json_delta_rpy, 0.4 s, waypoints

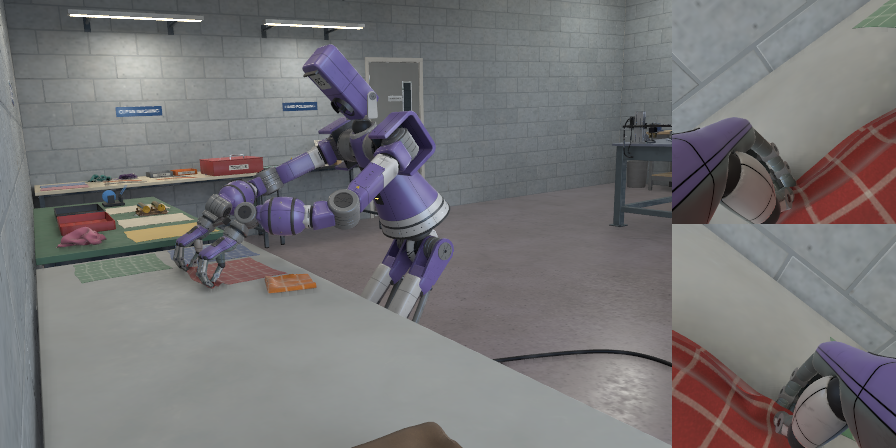R 709 -113 813, 10 1 -100, 99 5 10, 0, tips 16 46 119, 20 59 124, 4 59 123, -13 58 122. L 699 106 813, 9 0 -100, -99 -5 -9, 0, tips 16 -46 120, 22 -58 124, 4 -57 123, -13 -59 122. Base. Camera 1115 1665 1257, -47 -86 -18, -87 48 -5

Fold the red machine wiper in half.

{"right": {"position": {"x": -4.6, "y": 0.1, "z": -5.0}, "rotation": {"roll": -0.4, "pitch": -0.7, "yaw": 0.0}, "thumb": {"thumb_x": 3.0, "thumb_y": 19.6, "thumb_z": -9.4}, "index": {"index_x": -0.2, "index_y": -19.5, "index_z": -7.3}, "middle": {"middle_x": 0.6, "middle_y": -8.2, "middle_z": -2.7}, "ring": {"ring_x": 0.0, "ring_y": -3.8, "ring_z": 0.0}}, "left": {"position": {"x": -4.4, "y": 0.5, "z": -5.1}, "rotation": {"roll": 0.4, "pitch": -0.7, "yaw": -0.2}, "thumb": {"thumb_x": 3.0, "thumb_y": -19.4, "thumb_z": -10.0}, "index": {"index_x": -2.0, "index_y": 17.3, "index_z": -6.9}, "middle": {"middle_x": 0.5, "middle_y": 5.6, "middle_z": -1.5}, "ring": {"ring_x": 0.0, "ring_y": 3.1, "ring_z": 0.0}}, "base": {"forward": -0.1, "left": 0.1, "turn_left": 0.0}}
